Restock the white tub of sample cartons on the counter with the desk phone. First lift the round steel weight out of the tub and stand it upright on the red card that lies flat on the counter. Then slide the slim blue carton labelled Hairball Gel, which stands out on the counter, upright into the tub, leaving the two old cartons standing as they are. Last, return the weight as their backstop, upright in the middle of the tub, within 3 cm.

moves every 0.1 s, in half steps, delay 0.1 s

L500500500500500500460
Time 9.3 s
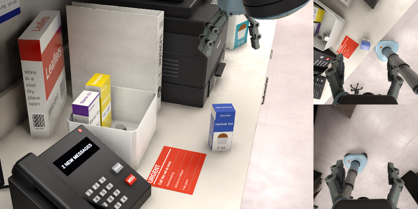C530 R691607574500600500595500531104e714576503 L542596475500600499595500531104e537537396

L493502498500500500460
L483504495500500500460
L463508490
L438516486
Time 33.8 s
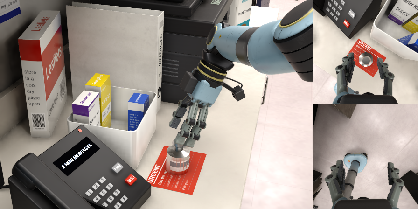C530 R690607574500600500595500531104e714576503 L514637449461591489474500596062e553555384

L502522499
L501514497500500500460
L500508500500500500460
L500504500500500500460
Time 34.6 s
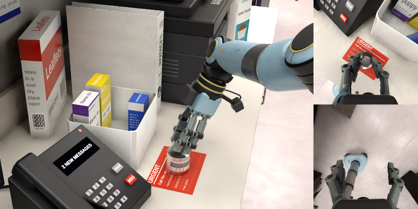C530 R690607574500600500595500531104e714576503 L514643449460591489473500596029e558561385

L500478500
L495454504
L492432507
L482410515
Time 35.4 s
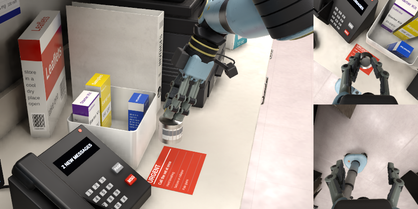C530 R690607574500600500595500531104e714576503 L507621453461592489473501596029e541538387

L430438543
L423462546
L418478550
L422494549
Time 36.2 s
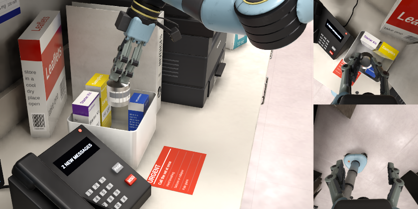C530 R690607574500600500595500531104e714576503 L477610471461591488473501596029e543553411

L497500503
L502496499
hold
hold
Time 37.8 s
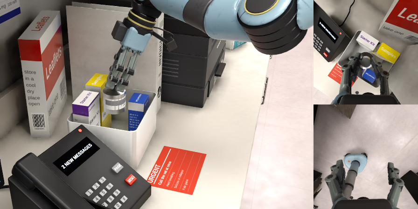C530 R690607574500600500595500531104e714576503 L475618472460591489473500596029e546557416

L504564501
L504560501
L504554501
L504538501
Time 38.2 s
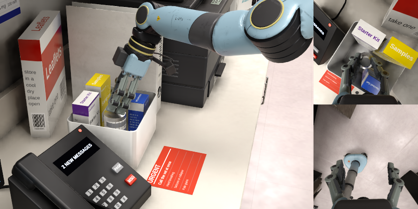C530 R690607574500600500595500531104e714576503 L476633472460591489474500596029e551563421

L504524501
L503512501
L503508501
hold
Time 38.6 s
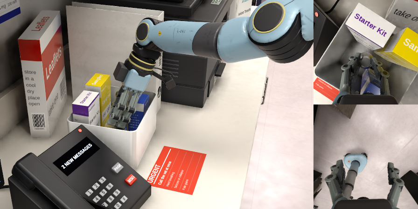C530 R690607574500600500595500531104e714576503 L476641472460591489474500596029e553565426

hold
hold
hold
L502496499
L502498499
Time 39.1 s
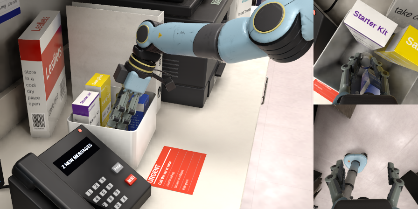C530 R690607574500600500595500531104e714576503 L476642473460591489474500596029e553565426

L504492499
hold
L500492500
hold
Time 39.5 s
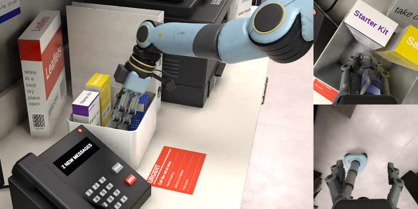C530 R690607574500600500595500531104e714576503 L476642472460591489474500596029e553565426

hold
hold
L502492499500500500517
L502496499
L502494499
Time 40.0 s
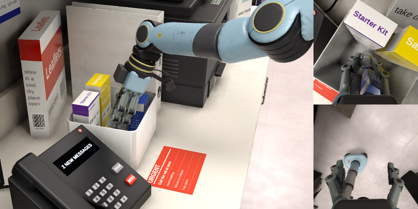C530 R690607574500600500595500531104e714576503 L476642472460591489474500596029e553565426

L504496499
L499492498
L501482497
L504464499
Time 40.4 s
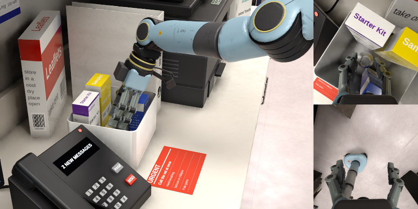C530 R690607574500600500595500531104e714576503 L476640473460591489474500596046e553565426

L508446497
L515428495
L525416491500500500540
L540418488500500500540
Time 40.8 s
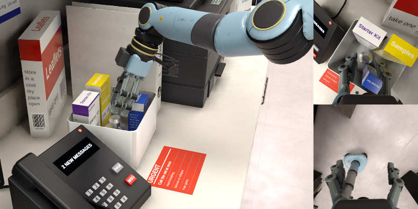C530 R690608574500600500595500531104e714576503 L477629472460591489474500596046e550562418

L556428485499500498540
L564440482499500498540
L564454482499500498539
L554470485
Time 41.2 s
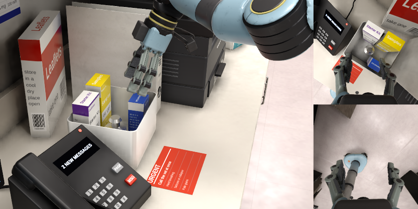C530 R690607574500600500595500531104e714576503 L488613469459591489474500597079e545554404

L538480489
L521490493
L509496497
L504498499
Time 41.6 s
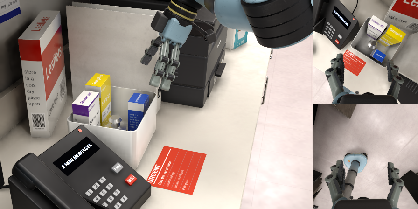C530 R691607574500600500595500531104e714576503 L497608467459591489474500597104e542547397

hold
hold
hold
hold
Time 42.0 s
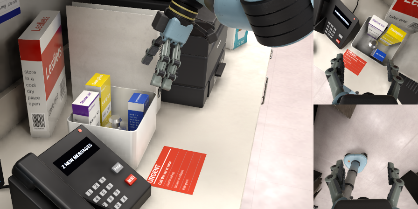C530 R690607574500600500595500531104e714576503 L498608467460591489474500597104e542547397

L500500500
hold
L500500500
hold
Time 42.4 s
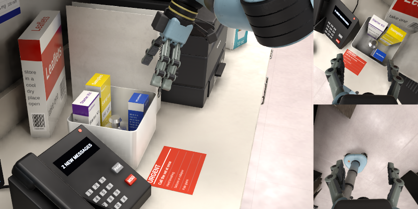C530 R690607574500600500595500531104e714576503 L498608467460591489474500597104e542547397

hold
hold
hold
hold
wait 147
done
